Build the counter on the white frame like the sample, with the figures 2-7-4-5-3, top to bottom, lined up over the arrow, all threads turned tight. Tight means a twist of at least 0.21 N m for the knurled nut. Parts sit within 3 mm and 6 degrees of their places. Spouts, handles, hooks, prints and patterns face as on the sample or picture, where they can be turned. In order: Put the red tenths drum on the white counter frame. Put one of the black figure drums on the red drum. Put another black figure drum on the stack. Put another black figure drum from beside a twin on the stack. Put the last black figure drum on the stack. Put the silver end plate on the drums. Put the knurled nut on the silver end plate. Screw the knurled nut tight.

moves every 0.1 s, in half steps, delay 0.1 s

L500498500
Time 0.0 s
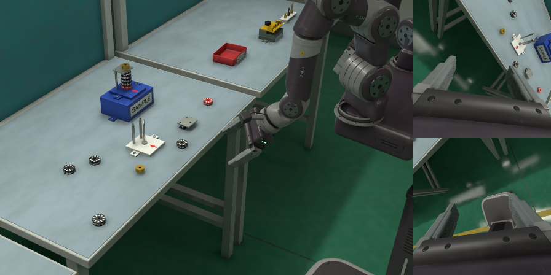C534 R623728682457590502567531568094e656608668 L522728566435573520486462591094e574618560

B503499500
B511495500
L500500503 B522490500
B533486500
B542482500
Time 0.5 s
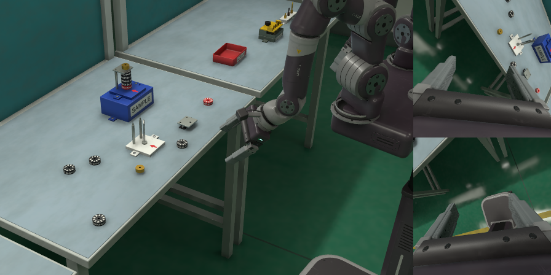C534 R619728690457590502567530568094e651608677 L517728573435573521486461591094e569618569

R497502508 B548479500
B554477500
L503498500 B557476500
B558475500
R500500503 B555476500
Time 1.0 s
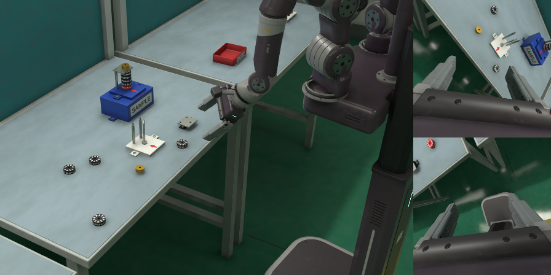C534 R602728719457590502567530568094e635608705 L501728602435573521486461591094e553618597

B552477500
B547479501
B541483501
B532487500
B520491499
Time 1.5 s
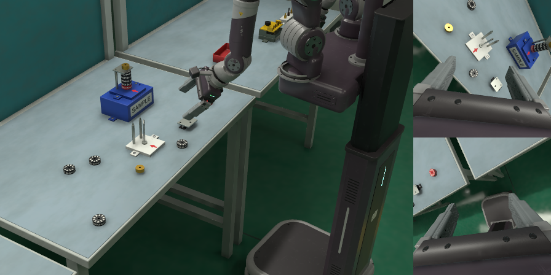C534 R589728743457590501567531568094e622608728 L487728626435573520485462591094e540618620

B509495500
hold
hold
hold
hold
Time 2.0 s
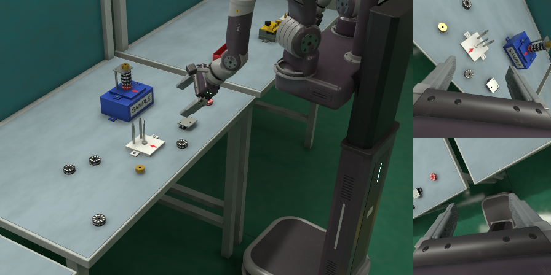C534 R588728744457590502567530568094e620608731 L487728627435573520486461591094e539618622

hold
hold
hold
hold
L504498510500504500500
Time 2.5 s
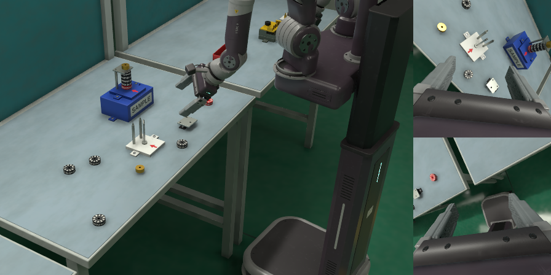C534 R588728745457590502567530568094e620608731 L487728628435573520486462591094e539618622

L507496526499508498500
L513498549501516492500
L521500567500522482500
L525504568497522466500
L525508563495520454500
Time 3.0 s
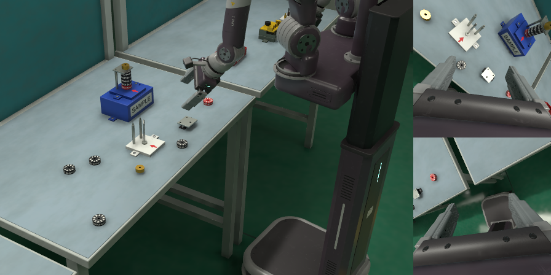C534 R588728745457590502567530568094e620608731 L491728641450582528494464593094e538614630

L521510548494510460500
L516508537495500470500
L512506532496494483500
L509506529495486494500
L509506532495472497500
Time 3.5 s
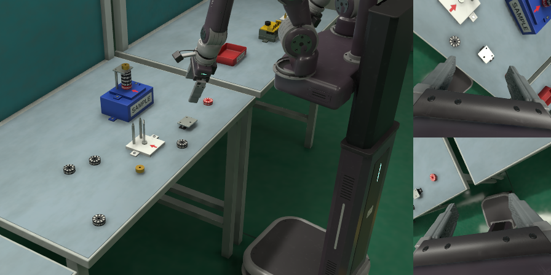C534 R588728745457590502567530568094e620608731 L494730652471593523484471594094e534611639

L510508533496456495497
L509510535495446494500
L511512538496442493500
L515516542498436491493
L521524548498424489500e533552532
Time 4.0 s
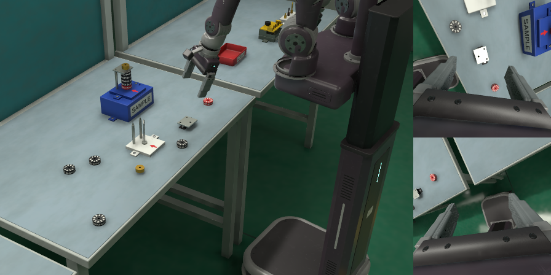C534 R588728745457590502567530568094e620608731 L497734665470595502432478570084e549620648

L522528553500416487490e473524555
L516532555502408487500e457522564
L516534558505406488491e462530560
L517536557506408489500
L520538557511406491492
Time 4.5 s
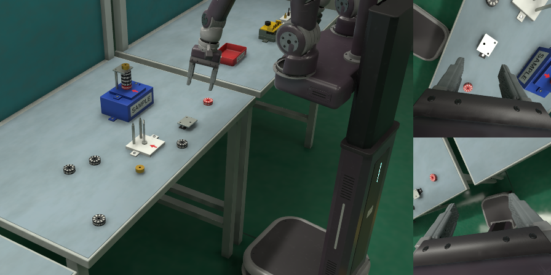C534 R588728745457590502567530568094e620608731 L502744681488598486401487490057e541629664

L520538557513406494500
L517538557513406494497
L514540556513404497500
L512544556514404501500
L513548558514408504500
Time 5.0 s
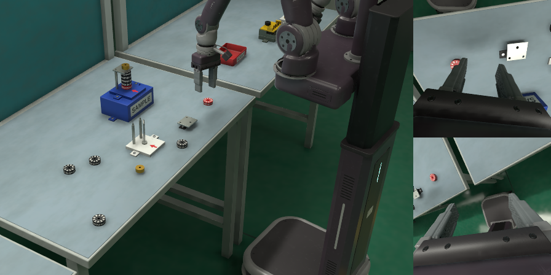C534 R588728745457590502567530568094e620608731 L506754695501600492440494420054e535640674

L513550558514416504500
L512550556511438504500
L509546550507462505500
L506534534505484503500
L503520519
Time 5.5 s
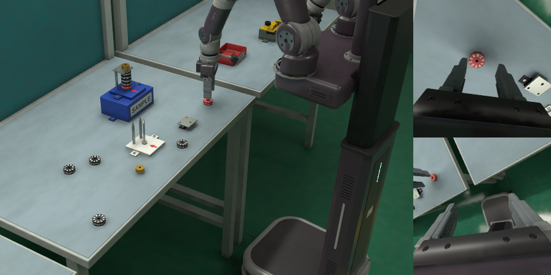C534 R588728745457590502567530568094e620608731 L509767710500600499485499401054e534651683

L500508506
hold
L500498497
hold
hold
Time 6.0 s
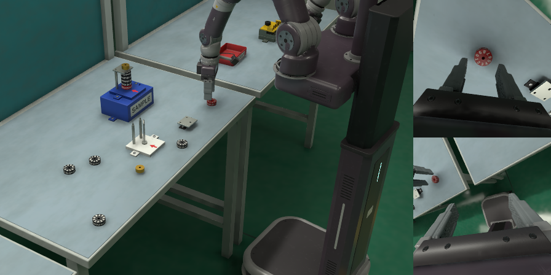C534 R588728745457590502567531568094e620608731 L509768711500600500485500401054e534652683

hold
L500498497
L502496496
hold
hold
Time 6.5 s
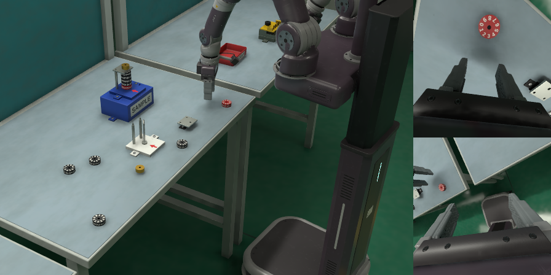C534 R588728745457590502567531568094e620608731 L509768711500600500485500401054e534652683

L509498498
L520500496500498500500
L534500494500490500500
L546500492500484500500
L550500488500482500500
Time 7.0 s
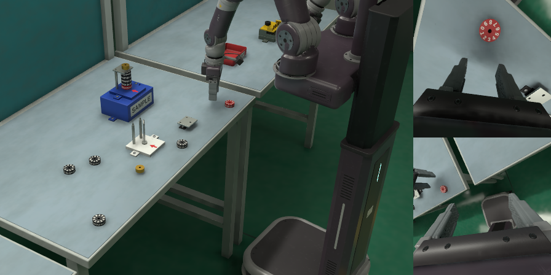C534 R588728745457590502567531568094e620608731 L516768710500600500492500400054e538650683

L549500489500484500500
L537498491500488500500
L523498496
L513500497500498500500
hold
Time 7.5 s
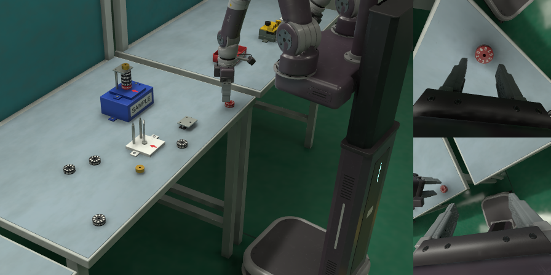C534 R588728745457590502567531568094e620608731 L525768708500600500501500400054e542648684

hold
hold
L506504498
L511512498
L511522498
L511530498
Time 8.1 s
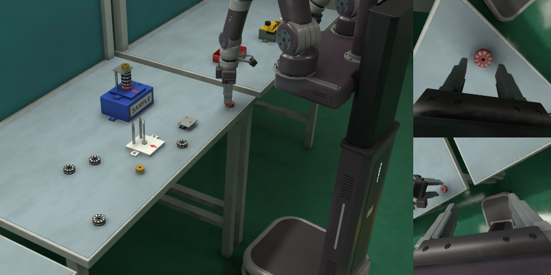C534 R588728745457590502567531568094e620608731 L527771708500600500501500400054e543650685

L507528499
L503518497
L502508499
hold
hold
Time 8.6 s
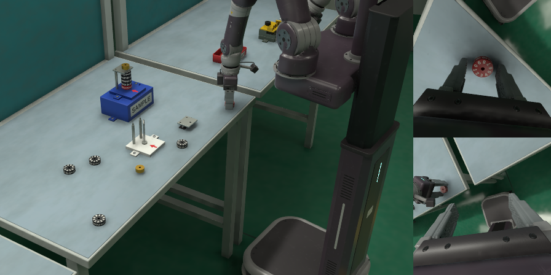C534 R588728745457590502567531568094e620608731 L528776708500600500501500400054e542654686

L500498497500498500460
L500498497500498500460
L502498499500500500460
L502498499500500500490
L499498498500500500490
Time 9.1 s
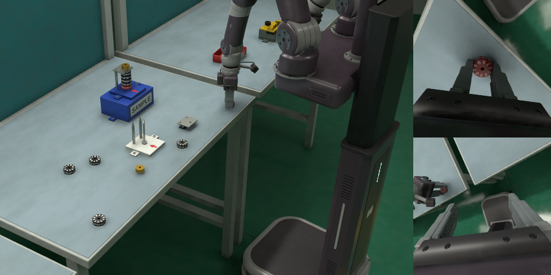C534 R588728745457590502567531568094e620608731 L528776708500600500502500400035e542654686

L499498498500500500490
hold
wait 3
L499488496
L495476491
L483466478500496500500
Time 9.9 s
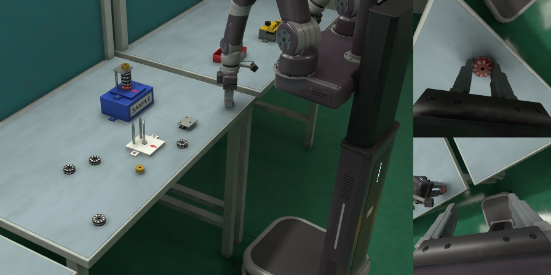C534 R588728745457590502567531568094e620608731 L526772707500600500502500400035e542652685

L469456461500490500500
L453454446499472498500
L444456435499450498500
L440462433500432500500
L442468433498422501500e480478449
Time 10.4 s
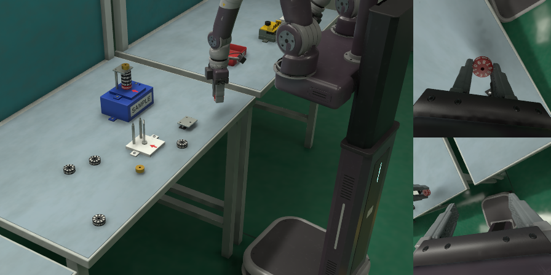C534 R588728745457590502567531568094e620608731 L514762693501600501537501407035e536642672

L444470435497418500500e481484450
L444470435497416500500
L441472435497416500500
L440474433497416500500
L442478433497416500500
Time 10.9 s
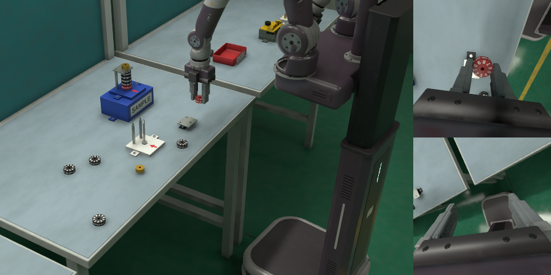C534 R588728745457590502567531568094e620608731 L496754673501600501595499468035e530637659

L441478435497416503500
L441478435497416503500
L441478435497416500500
L441478435497418500500
L440480433498418501500
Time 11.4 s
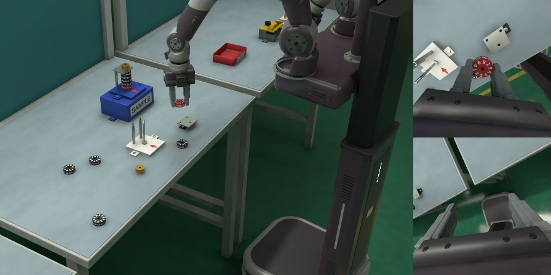C534 R588728745457590502567531568094e620608731 L481748657501600501592499538035e523637648

L438482432498418501500
L441486432497424500500
L448490439497442500500
L453494448498460501500
L463500460498478501500
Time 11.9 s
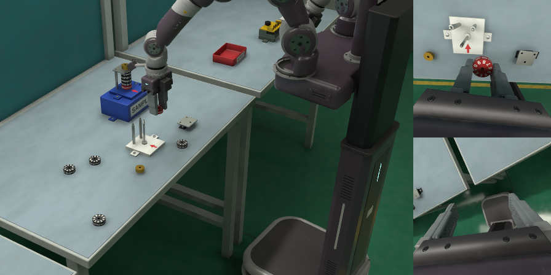C534 R588728745457590502567531568094e620608731 L466745640501600501554498584035e516640639

L475504471498488501500
L486506481
L494508490
L496506495
L499506498
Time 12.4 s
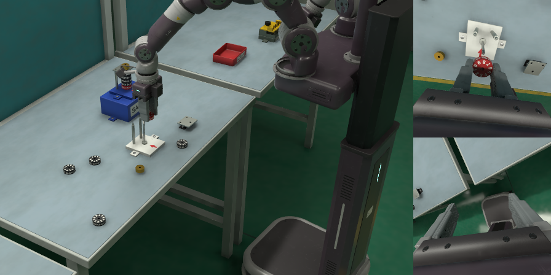C534 R588728745457590502567530568094e620608731 L461747635501600500549499587035e512644637

hold
hold
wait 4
L504498502
hold
hold
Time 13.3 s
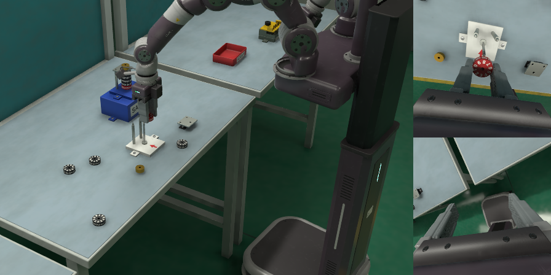C534 R588728745457590502567530568094e620608731 L461748635501600500549499587035e512644637

L503496500500498500500
hold
L500498500
L497500503
L492498507
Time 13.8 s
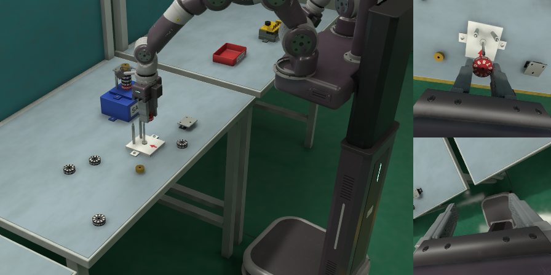C534 R588728745457590502567530568094e620608731 L461748635501600500549499587035e512644637

L488498508500500503500
L490500506
L491502505
L494502502
L498504501
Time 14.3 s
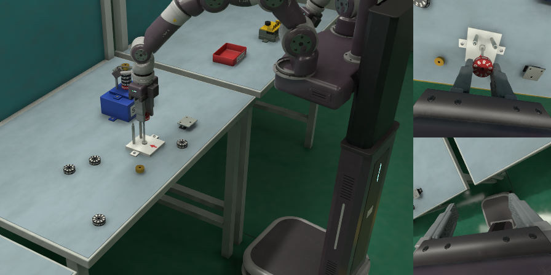C534 R588728745457590502567530568094e620608731 L458749637500600500549500587035e510646638

L501504502498498501500
L501506502
L503508500500500500500
L503508500
L502510499
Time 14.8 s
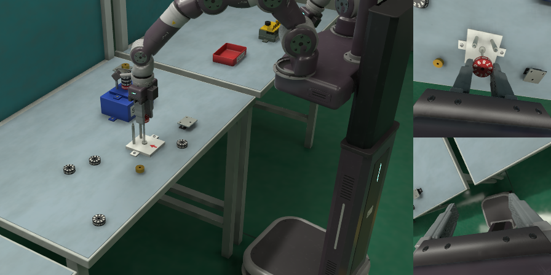C534 R588728745457590502567530568094e620608731 L457751637500600500548500588035e510648638

L503512500
L503508500
L503506500
L503504500
hold
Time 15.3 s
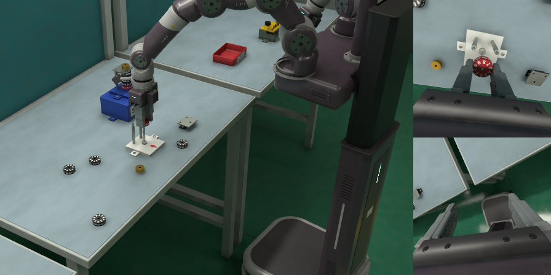C534 R588728745457590502567530568094e620608731 L458754637500600500548500588035e509650638

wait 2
L503508500
L503520500
L503534500
L503544500
L503548500
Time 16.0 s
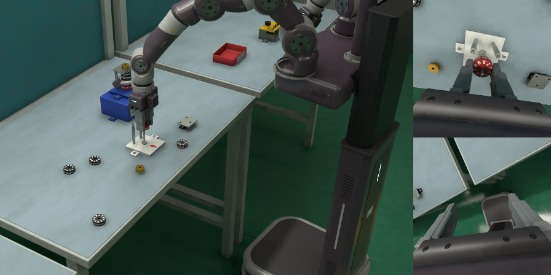C534 R588728745457590502567530568094e620608731 L458760637500600500548500588035e507655638

L503546500
L503536500
L503526500
L503516500
L503508500
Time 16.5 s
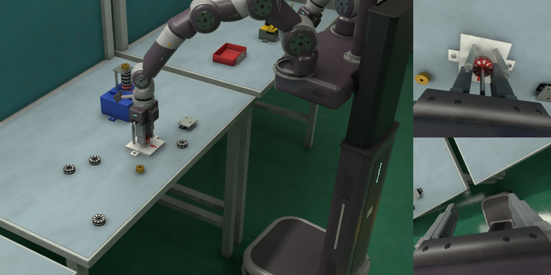C534 R588728745457590502567530568094e620608731 L458771637500600500548500588035e505663638

hold
hold
hold
L503502500500500500517
hold
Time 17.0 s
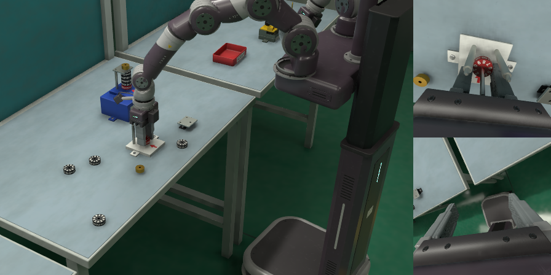C534 R588728745457590502567530568094e620608731 L458771637500600500548500588036e505663638

hold
hold
L506494498
L515492493
L526488488502502506500e522480489
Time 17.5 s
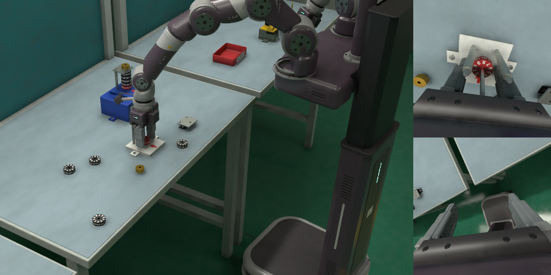C534 R588728745457590502567530568094e620608731 L458772636500600500548500588052e505662637

L538482483509504513500
L545476485517506525500
L548474488523508536500e579466463
L546474489524508537500
L543478500523508536500
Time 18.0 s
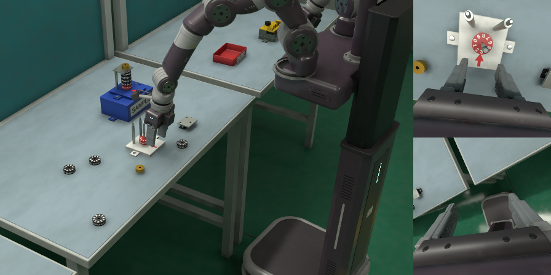C534 R588728745457590502567530568094e621608730 L469766633478596514553499585052e524654630

L540480510523510533500e569500482
L540486516525510532503e527486474
L543496519527510535500e515502466
L545502519528510539500e507518457
L546506516526508536500e498532454
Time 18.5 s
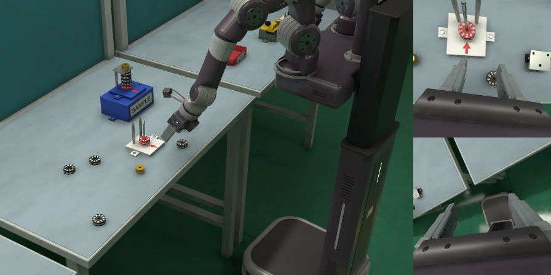C534 R588728745457590502567531568094e620608731 L481763636451578538560499580055e535655622

L544512515521506527500e496538456
L532512512512504516500e496530471
L521508509e498516486
L511504506
hold
